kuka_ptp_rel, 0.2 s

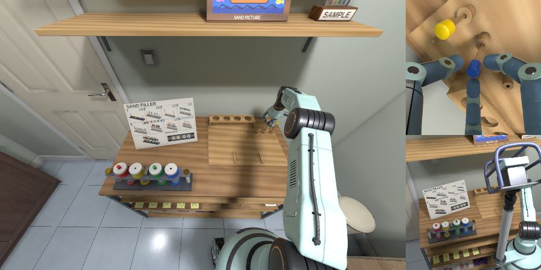R joints 19 66 42 1 56 -136, 704 -240 124, 19 -7 -98, -43 89 -15, 28, tips 0 -22 147, 19 11 147, -19 11 147. Torso joints 320. Base. Head 0 50. Camera 45 210 768, 64 0 -76, 0 -100 0

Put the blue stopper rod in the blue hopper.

GRIP(18.4)
SET_thumb({thumb_x 0.0, thumb_y 5.6, thumb_z 0.0})
SET_index({index_x -4.4, index_y -3.4, index_z -0.3})
SET_middle({middle_x 4.0, middle_y -2.1, middle_z 0.0})
